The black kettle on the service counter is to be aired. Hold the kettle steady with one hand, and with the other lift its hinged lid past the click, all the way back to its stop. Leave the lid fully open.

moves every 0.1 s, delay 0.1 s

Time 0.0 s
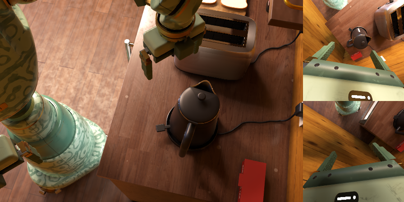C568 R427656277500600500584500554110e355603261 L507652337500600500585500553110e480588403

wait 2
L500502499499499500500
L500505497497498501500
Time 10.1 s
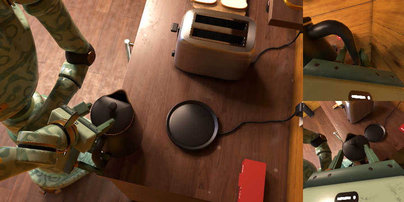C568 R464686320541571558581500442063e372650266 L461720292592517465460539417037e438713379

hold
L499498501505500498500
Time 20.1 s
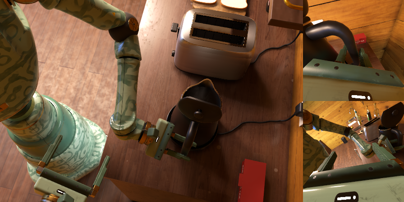C568 R457678297532519593590524464110e369662267 L524729301591523466459536416036e474694390

hold
L499499501503500498508
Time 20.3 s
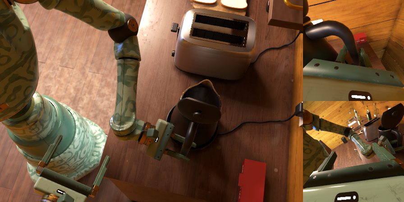C568 R456678297532519593590524464110e369661267 L524729301591523466459537416036e474695390

R498499501
L499501501498500501510
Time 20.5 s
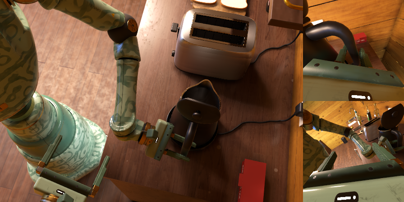C568 R456678297532519593590524464110e369661267 L524729301591522466460538417037e473695390

L499501501
hold
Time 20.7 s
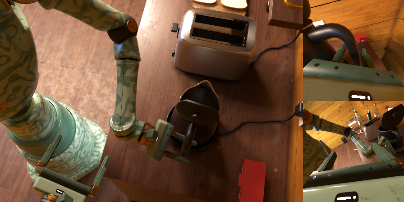C568 R456678297532519593590524464110e369662267 L524729301591522466460536416047e473695390

R500500500
hold
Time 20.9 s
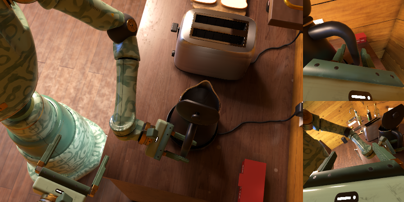C568 R456678297532519593590524464110e369662267 L524730301591522466460536416047e473695390

L499500501500500500490
hold
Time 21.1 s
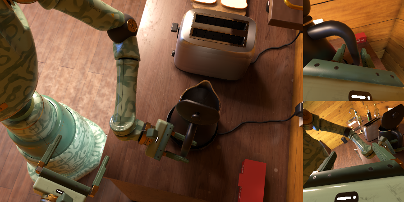C568 R456678297532519593590524464110e369662267 L524730301591522466460536416047e473695390

hold
L500499500500500500527
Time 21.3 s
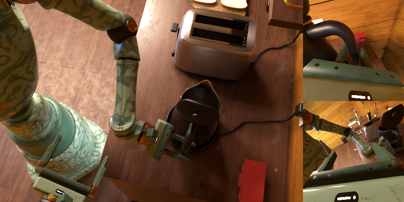C568 R456678297532519593590524464110e369662267 L524730301591522466460536416037e473695390

hold
hold
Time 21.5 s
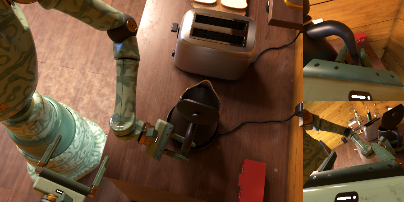C568 R456678297532519593590524464110e369662267 L524730301591522466460536416055e473695390

hold
hold
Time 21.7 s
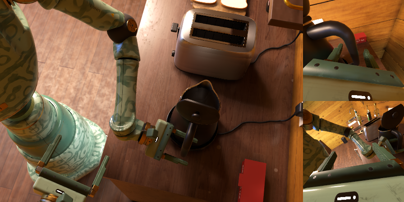C568 R456678297532519593590524464110e369662267 L524730301591522466460536416064e473695390

hold
hold
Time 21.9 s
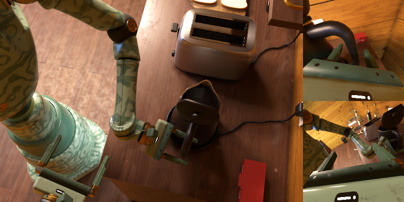C568 R456678297532519593590524464110e369662267 L524730301591522466460536416064e473695390

hold
L500500500
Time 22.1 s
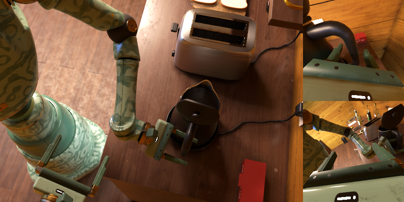C568 R456678297532519593590524464110e369662267 L524730301591522466460536416064e473695390

hold
hold
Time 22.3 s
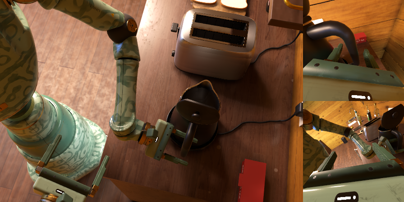C568 R456678297532519593590524464110e369662267 L524730301591522466460536416064e473695390

hold
L489497504
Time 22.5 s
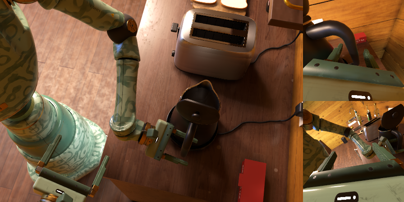C568 R456678297532519593590524464110e369662267 L524730301591522466460536416064e473695390

L477494508
L467491512
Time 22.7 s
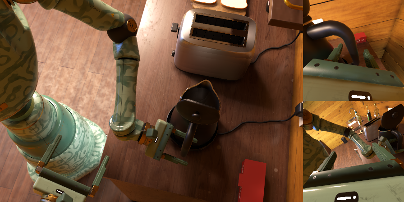C568 R456678297532519593590524464110e369662267 L523730302591522465459536416064e473695391

L463490514500500500540e495503513
L460490515500500500540e493504513
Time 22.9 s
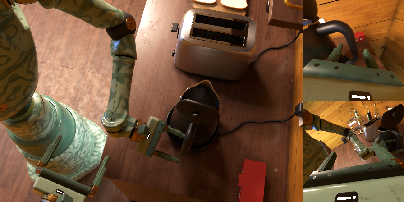C568 R456678297532519593590524464110e369662267 L516728304591522465459536416064e472696394

L460490514500499499531e490506511
L463491513e487507509
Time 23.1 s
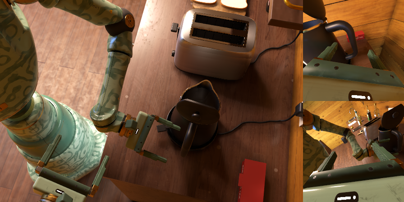C568 R456678297532519593590524464110e369662267 L506725308591523465459535416110e470697398

L466492511e487508509
L470492510500500500500
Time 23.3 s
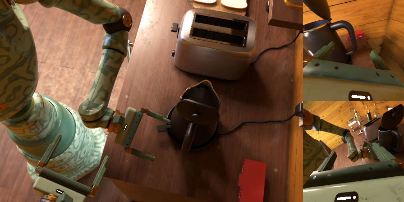C568 R456678297532519593590524464110e369661267 L498723311591522466460535416110e467698400

L475494509
L485496506
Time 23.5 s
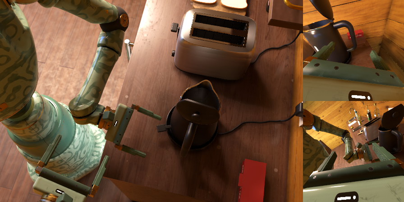C568 R456678297532519593590524464110e369662267 L492722313591523466459535416110e465700401

hold
hold
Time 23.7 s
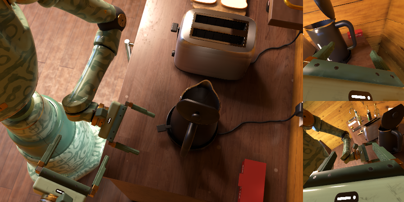C568 R456678297532519593590524464110e369662267 L490721314591523466459535416110e464700402

hold
hold
